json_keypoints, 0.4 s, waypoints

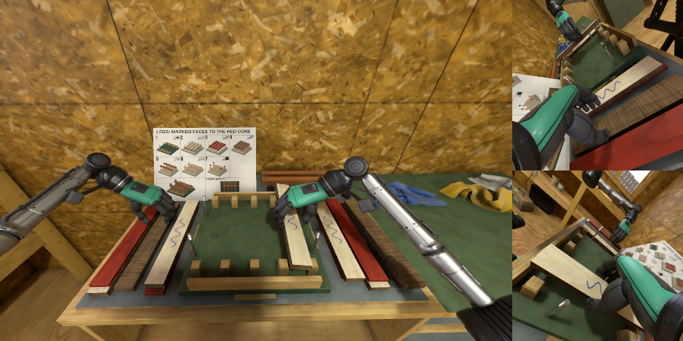R 475 -100 490, 2 20 -98, -3 98 20, 42, tips 15 17 124, 22 73 125, 5 74 125, -13 74 122, -28 70 109. L 519 317 454, 0 -5 -100, -1 100 -5, 52, tips 15 -13 124, 21 -80 125, 4 -81 125, -12 -81 122, -27 -83 109. Base. Head 0 26. Camera 134 0 871, 85 0 -52, 0 -100 0
{"right": {"points": [472.4, -124.5, 607.1, 476.0, -130.6, 483.4, 474.3, -70.3, 495.8], "thumb": [14.9, 16.9, 124.2], "index": [21.6, 73.3, 125.4], "middle": [4.6, 73.7, 125.3], "ring": [-12.6, 73.8, 121.6], "little": [-27.7, 69.5, 109.3]}, "left": {"points": [518.9, 322.9, 573.6, 518.5, 353.3, 452.0, 519.4, 281.3, 455.4], "thumb": [15.3, -13.5, 124.2], "index": [20.9, -80.4, 125.3], "middle": [4.2, -80.5, 125.3], "ring": [-12.4, -81.2, 121.6], "little": [-27.4, -83.0, 109.1]}, "base": [0.0, 0.0, 0.000], "head": [0.000, 0.452]}

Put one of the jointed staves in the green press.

{"right": {"points": [472.6, -126.5, 592.2, 475.5, -125.1, 470.0, 474.2, -79.0, 479.6], "thumb": [17.3, 60.0, 109.1], "index": [20.7, 50.5, 119.2], "middle": [4.1, 60.5, 121.0], "ring": [-11.6, 66.3, 120.0], "little": [-27.6, 70.0, 109.3]}, "left": {"points": [519.4, 320.2, 551.4, 518.9, 350.6, 429.8, 520.0, 278.4, 433.2], "thumb": [15.4, -13.2, 124.2], "index": [20.9, -80.9, 125.3], "middle": [4.1, -80.2, 125.3], "ring": [-12.4, -81.7, 121.6]}}
